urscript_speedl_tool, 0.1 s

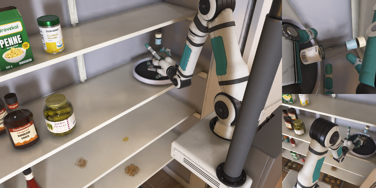R 83 609 1221, -43 0 90, 86 -31 41, 81, tips 0 -49 146, 110 -36 132, 29 39 146, -29 39 146, -110 -37 132. Camera 1081, 0 57 82, 100 0 0

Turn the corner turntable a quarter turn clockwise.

speedl(in_tool([0.023, -0.063, 0.070, 0.09, 0.05, -0.02]), a=5)
rq_move(123)
set_thumb([0.000, 0.000, 0.000])
set_index([0.000, 0.000, 0.000])
set_middle([0.000, 0.000, 0.000])
set_ring([0.000, 0.000, 0.000])
set_little([0.000, 0.000, 0.000])
